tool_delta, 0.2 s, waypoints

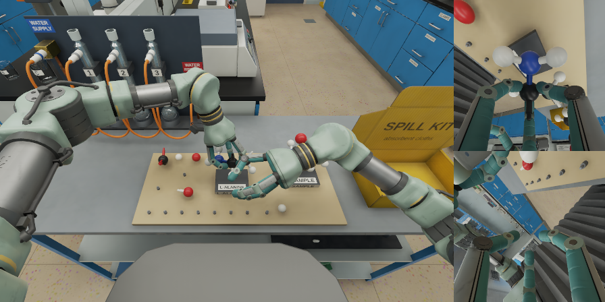R 26 431 267, -89 38 -25, 38 29 -88, 38, tips 0 -27 147, 23 13 147, -23 14 147. L 13 496 399, 32 93 -18, 2 18 98, 27, tips 0 21 145, 19 -10 145, -19 -11 145. Base. Head 0 48. Camera 1386, 0 75 66, 100 0 0

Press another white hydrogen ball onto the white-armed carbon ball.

R504515496479513451501t500500500i500500500m500500500 L503500505500500502485t500470481i461519467m539521466 B500500500
